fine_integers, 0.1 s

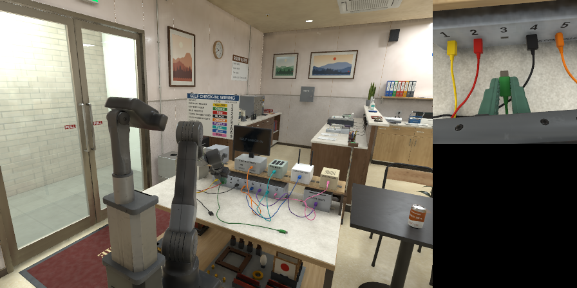R 643 138 85, 55 2 -84, 3 -100 0, 15. Base. Camera -555 -516 656, 83 50 -24, 51 -86 2
64279,13772,8516,-30031,-451,-8941,1474,0,0,0

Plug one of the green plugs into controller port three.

66884,13536,6220,-30067,-322,-8933,0,-3,0,0
